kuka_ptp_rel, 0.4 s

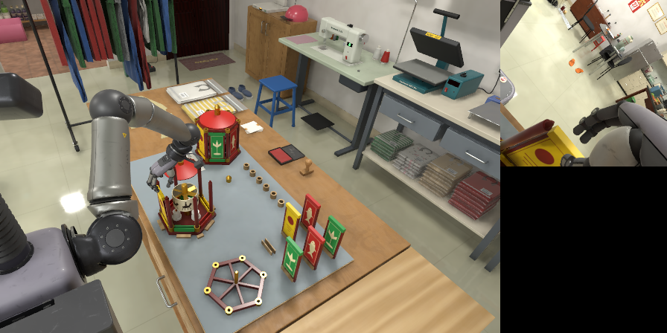R joints 134 13 -49 99 -127 84 12, 368 -353 200, 7 3 -100, 4 100 4, 24, tips 13 22 104, 20 60 105, 5 59 105, -8 34 55. Torso joints 832. Base. Camera -423 -147 931, 64 -44 -63, -53 -84 5

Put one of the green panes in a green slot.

PTP_REL {A1 5.58, A2 4.57, A3 -14.14, A4 4.73, A5 5.37, A6 -0.74, A7 6.93}
GRIP(27.2)
SET_thumb({thumb_x -1.2, thumb_y -10.2, thumb_z 1.9})
SET_index({index_x 1.5, index_y 3.2, index_z 0.5})
SET_middle({middle_x 0.0, middle_y 4.2, middle_z 1.7})
SET_ring({ring_x -0.2, ring_y 0.0, ring_z 1.4})
